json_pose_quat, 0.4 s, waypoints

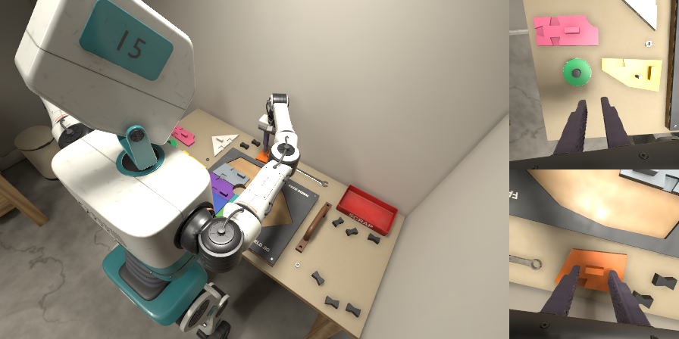R 605 -42 52, 0 0 -100, -10 99 0, 48. L 330 320 137, 0 0 -100, 7 -100 0, 24. Base. Camera -117 -414 882, 55 34 -76, 58 -81 5
{"right": {"position": [0.605, -0.042, 0.052], "rotation": [0.002, 0.052, -0.999, 0.000], "gripper": 0.048}, "left": {"position": [0.330, 0.320, 0.137], "rotation": [0.000, -0.999, -0.037, 0.001], "gripper": 0.024}, "base": [0.000, 0.000, 0.000]}

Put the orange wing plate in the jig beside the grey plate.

{"right": {"position": [0.606, -0.042, 0.024], "rotation": [0.002, 0.051, -0.999, 0.000]}, "left": {"rotation": [0.000, -0.999, -0.036, 0.000]}}
